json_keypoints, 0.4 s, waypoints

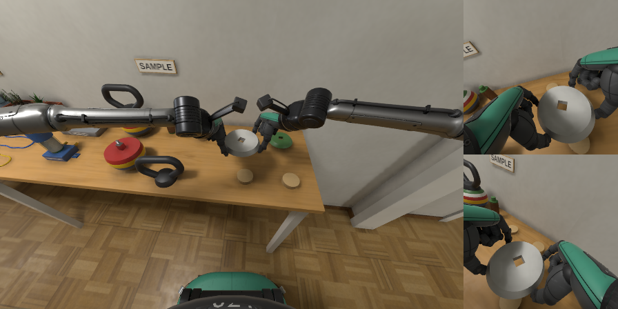R 516 -81 140, -5 34 -94, 99 11 -1, 39, tips 9 9 124, 14 83 125, 6 44 67, -10 41 59, -22 41 54. L 503 18 140, 3 -33 -94, -99 -12 1, 38, tips 10 -10 124, 13 -83 125, 7 -43 67, -10 -41 60, -21 -41 54. Base. Head 0 41. Camera 135 -1 500, 67 0 -75, 0 -100 0
{"right": {"points": [521.9, -121.2, 253.0, 486.9, -84.2, 140.4, 545.6, -77.4, 139.8], "thumb": [9.4, 9.3, 123.6], "index": [13.8, 83.2, 125.1], "middle": [6.3, 43.6, 66.8], "ring": [-10.3, 41.0, 59.4], "little": [-21.7, 40.8, 53.8]}, "left": {"points": [498.8, 58.0, 253.0, 474.0, 14.9, 140.0, 531.5, 21.9, 139.6], "thumb": [9.8, -10.4, 123.8], "index": [12.8, -83.2, 124.7], "middle": [6.5, -43.5, 66.7], "ring": [-9.5, -41.1, 59.6], "little": [-21.2, -40.8, 53.5]}, "base": [0.0, 0.0, 0.000], "head": [0.001, 0.722]}

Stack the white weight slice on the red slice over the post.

{"right": {"points": [638.6, -61.8, 257.6, 618.8, -19.6, 144.9, 662.7, -22.5, 144.7], "thumb": [15.7, 16.0, 123.9], "index": [15.6, 78.1, 125.2], "middle": [6.3, 43.6, 67.3], "ring": [-10.0, 40.8, 59.5], "little": [-21.2, 40.7, 53.6]}, "left": {"points": [646.7, 112.6, 259.2, 622.6, 72.9, 146.4, 665.7, 70.1, 146.5], "thumb": [14.9, -16.4, 123.9], "index": [14.9, -77.1, 124.9], "middle": [6.5, -43.5, 67.0], "ring": [-9.6, -41.3, 59.6], "little": [-20.6, -40.4, 54.1]}, "base": [0.2, 0.0, 0.000]}
